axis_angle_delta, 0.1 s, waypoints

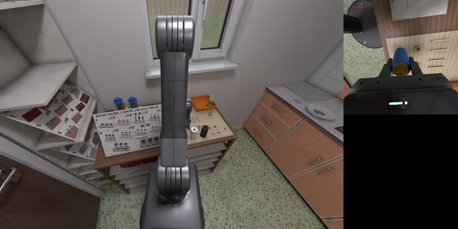R 399 -60 119, 0 0 -100, 97 23 0, 46. Base. Camera -88 2 777, 69 2 -72, 2 -100 0

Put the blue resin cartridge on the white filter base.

position: 7.2 1.8 3.8; rotation: 0.00 0.01 -1.00 12.5; gripper: 3.6
base: 0.0 0.0 0.0
